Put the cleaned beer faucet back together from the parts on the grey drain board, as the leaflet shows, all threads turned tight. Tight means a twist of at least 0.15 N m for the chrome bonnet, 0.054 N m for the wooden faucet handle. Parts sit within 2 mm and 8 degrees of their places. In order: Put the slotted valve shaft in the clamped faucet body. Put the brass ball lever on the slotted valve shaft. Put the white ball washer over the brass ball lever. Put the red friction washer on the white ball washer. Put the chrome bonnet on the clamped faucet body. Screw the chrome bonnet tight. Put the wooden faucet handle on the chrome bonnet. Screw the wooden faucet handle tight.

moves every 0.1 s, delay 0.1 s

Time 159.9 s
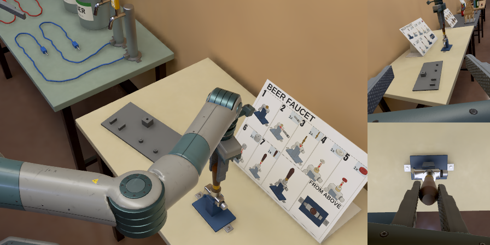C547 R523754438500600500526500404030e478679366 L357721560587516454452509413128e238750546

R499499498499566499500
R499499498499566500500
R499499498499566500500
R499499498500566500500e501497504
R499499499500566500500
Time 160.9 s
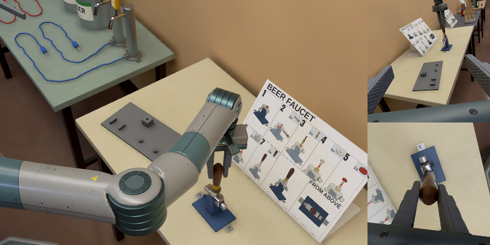C547 R523755438500600500400500506030e478678366 L357721560587516454452509413128e238750546

hold
hold
hold
hold
R499499499500477500511
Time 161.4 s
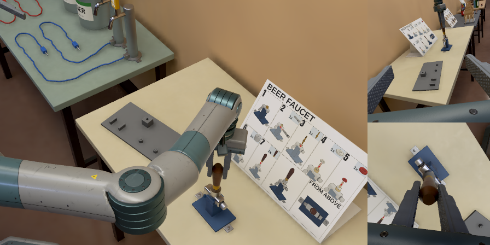C547 R523755438500600500402500519030e478677366 L357721560587516454452509413128e238750546

R499499499500455500500
R499499499500437500500
R499499499500432500500
R499500499500431500500e501500503
R499499500500431500500
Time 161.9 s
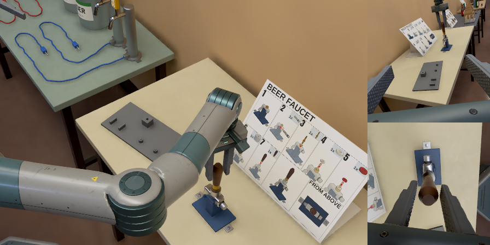C547 R523755438500600500418500443041e478678366 L357721560587516454452509413128e238750546

R499499500500431500500
R499499499500431500500
R499500499500431500500
R500499499500431500500
R499499499500430500500e501500503
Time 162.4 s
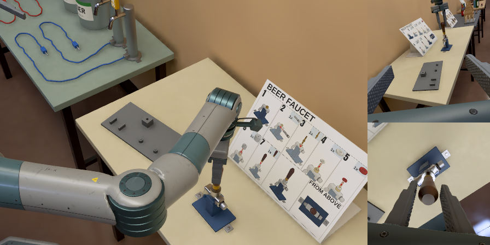C547 R523755438500600500503500400041e478679366 L357721560587516454452509413128e238750546

R499499499500430500500
R499499499500431500500
R499499499500431500500
R499499499500431500500
R500499499500431500500
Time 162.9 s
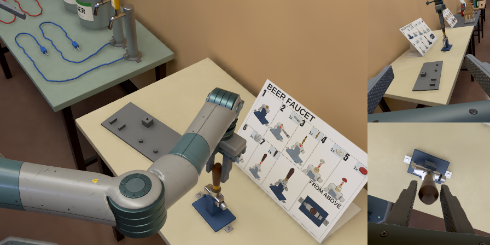C547 R523755438500600500586500449041e478680365 L357721560587516454452509413128e238750546

R500499499500431500500e501500503
R499499499499431500500
R499499500499430500500
R499499500499430500500
R499500499500430501500
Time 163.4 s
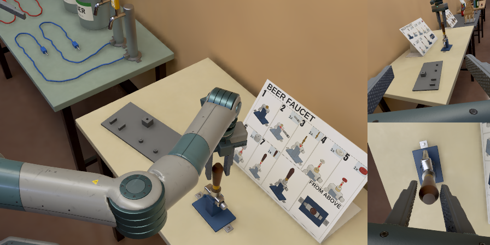C547 R523755438501600499589500546041e478680366 L357721560587516454452509413128e238750546

R499499499500431501500
R499499499500431501500e501500503
R499499499500431500500
R499499499500431500500
R499499499500434500500
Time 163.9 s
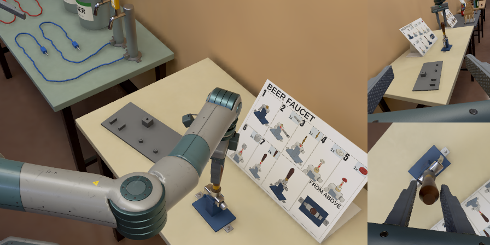C547 R523755438500600500509500600041e478681365 L357721560587516454452509413128e238750546

R499499499500453500500
hold
R500499499500491500500
hold
hold
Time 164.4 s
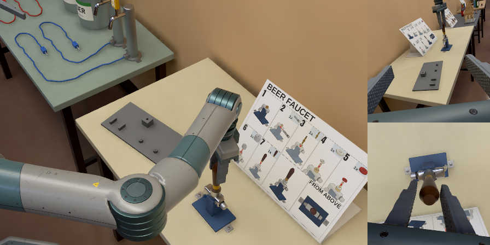C547 R523755438500600500467500594041e478682365 L357721560587516454452509413128e238750546

hold
R499499499500523500483
R499500499500546500500e501496504
R499500499500564500500
R499500499500568500500
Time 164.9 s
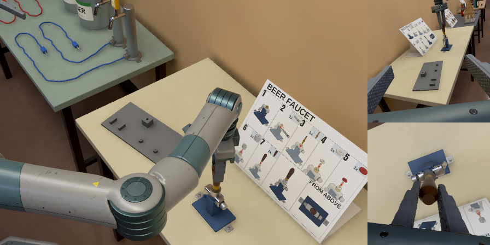C547 R523755438500600500507500600030e478681366 L357721560587516454452509413128e238750546

R499500499500569500500
R499500499500570500493
R499500499500570499500
R500500499500570499500e500498501
R500500499500570499504
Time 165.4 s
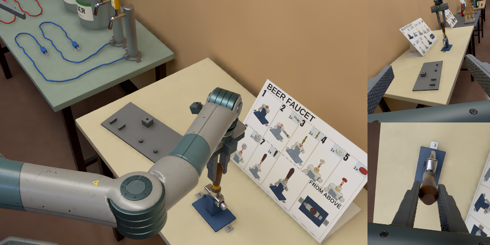C547 R523755438500600499588501548030e478681366 L357721560587516454452509413128e238750546

R500500499500570499500
R500500500500570499500
R500500499500570499500e500496502
R500500499500570499500
R500500499500570499500
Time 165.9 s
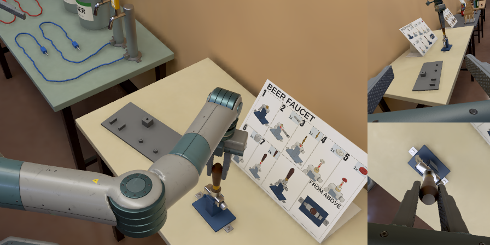C547 R523755438499600499587501450030e478680366 L357721560587516454452509413128e238750546

R500499499500570499500
R500499499500570499500
R500499499500570499500
R500499499500566499500e500498501
R499499498500547499500
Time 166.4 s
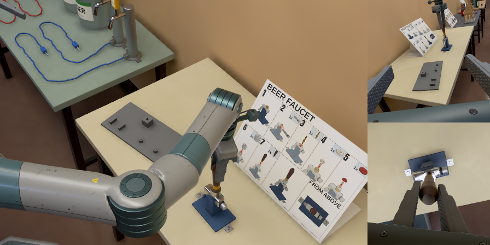C547 R523755438500600500504500400030e478679366 L357721560587516454452509413128e238750546

hold
R499499499500509500500
hold
hold
hold
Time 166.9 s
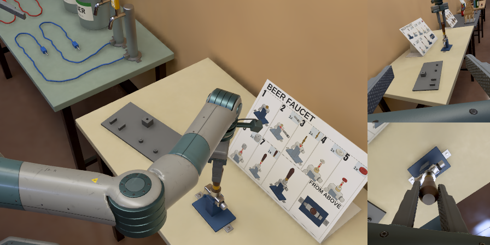C547 R523755438500600500482500402030e478679366 L357721560587516454452509413128e238750546

R499499499499506500500
R499499499499512500500
R499499499500517500500
R499499498500518500500
R499499498500519500500
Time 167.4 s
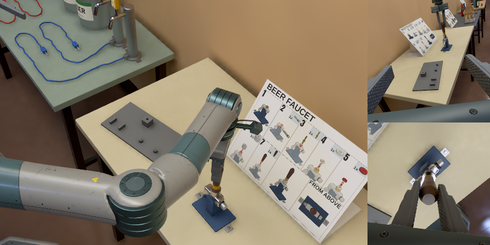C547 R523755438500600500466500406030e478679366 L357721560587516454452509413128e238750546

R499499498500519500500
R499499499500519500500
R499499499499519500500
R499499499499519500500
R499499499499519500500e501497505
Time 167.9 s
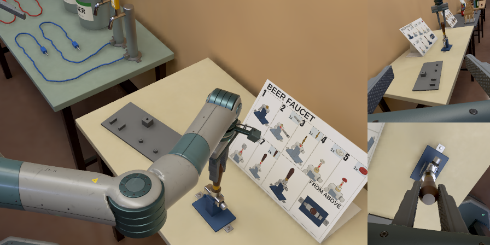C547 R523755438500600500442500419030e478679366 L357721560587516454452509413128e238750546

R499499499500518500500
R499499499500518500500
R499499499500519500500
R499499499500518500500
R499499499500515500500
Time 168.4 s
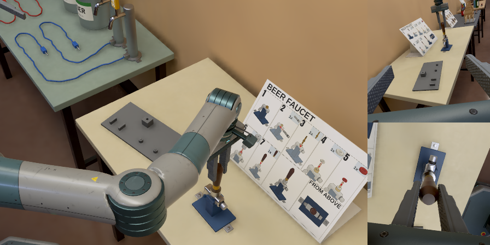C547 R523755438500600500422500437030e478678366 L357721560587516454452509413128e238750546

R499499499500498500500
hold
hold
hold
hold
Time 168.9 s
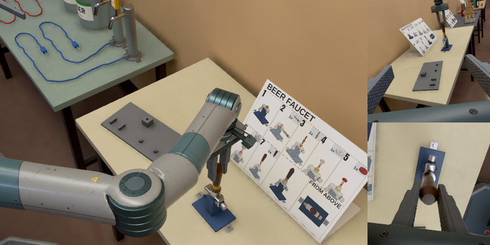C547 R523755438500600500423500436030e478679366 L357721560587516454452509413128e238750546

R499499499500505500500
R499499499500510500500
R499499499500514500500
R499499499500515500500
R499499499500515500500
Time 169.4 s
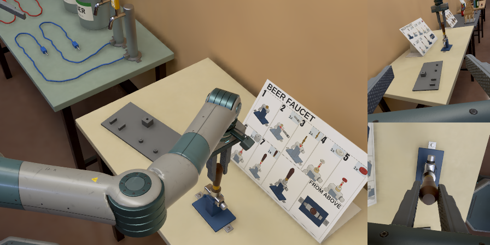C547 R523755438500600500416500446030e478679366 L357721560587516454452509413128e238750546

R499499499500515500500
R499499499500512500500
R499499499500509500500
R499499499500506500500
R499499499500506500500
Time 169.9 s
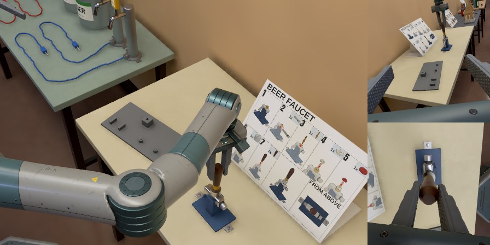C547 R523755438501600500408500460030e478679366 L357721560587516454452509413128e238750546

R499499499500505500500
R499499499500505500500
R499499499500499500500
hold
hold
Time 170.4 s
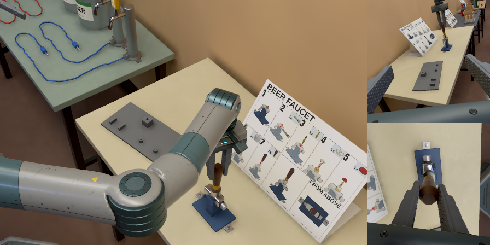C547 R523755438501600500407500463030e478679366 L357721560587516454452509413128e238750546

hold
hold
R499499499500489500500
R499499499500478500500
R499499499500469500500
R499499499500468500500
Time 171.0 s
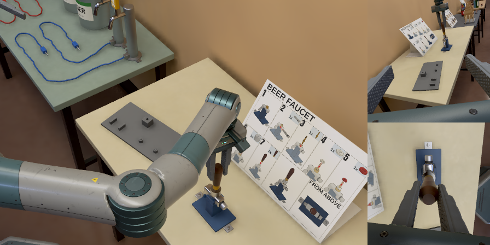C547 R523755438501600500414501449030e478679365 L357721560587516454452509413128e238750546

R499499499500476500500
hold
hold
hold
hold
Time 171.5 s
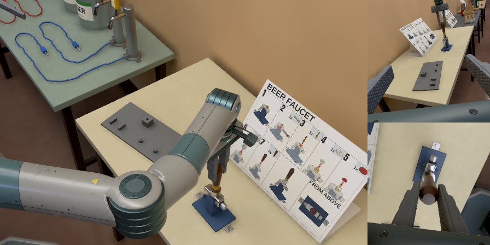C547 R523755438501600500430500429030e478679365 L357721560587516454452509413128e238750546

R499499499500500500535
hold
hold
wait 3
R500497499
R500489499
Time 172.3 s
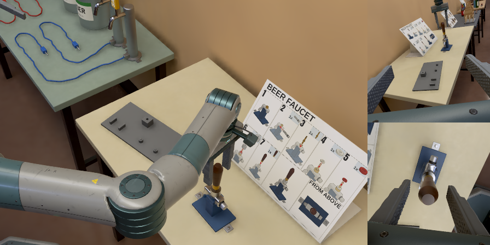C547 R523755438500600500430500429065e478679365 L357721560587516454452509413128e238750546

R499478499
R499467500
R498460500
R496458498
R491459497e497480498
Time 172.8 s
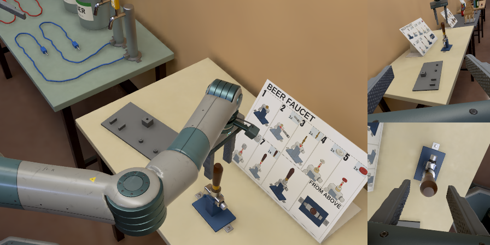C547 R523744438501600500430501429065e477675365 L357721560587516454452509413128e238750546

R481462493
R470466490
R458474486
R452481484
R456487485
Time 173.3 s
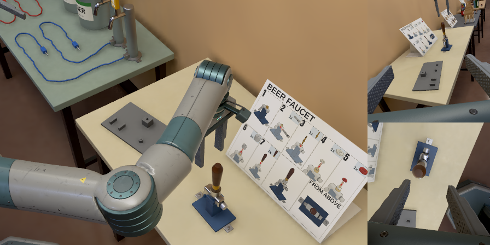C547 R512730435501600500430501429065e474669357 L357721560587516454452509413128e238750546

R465491488
R479495493
hold
hold
hold
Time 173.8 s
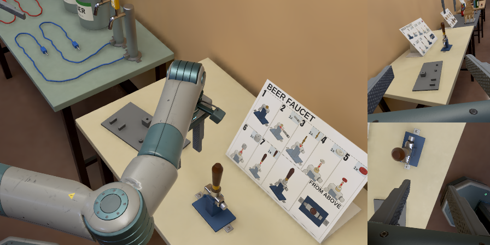C547 R501727431501600500430501429065e472669351 L357721560587516454452509413128e238749546

hold
hold
hold
hold
hold
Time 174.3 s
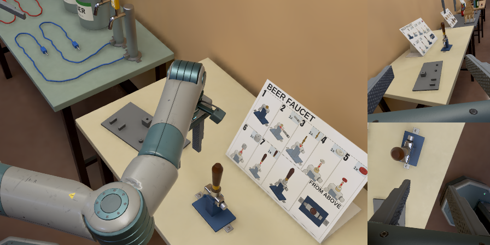C547 R501727431500600500430500429065e472669351 L357721560587516454452509413128e238749546

hold
hold
hold
hold
hold
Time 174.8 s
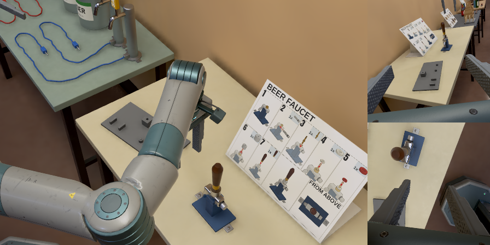C547 R501727431500600500430500429065e472669352 L357721560587516454452509413128e238749546

done
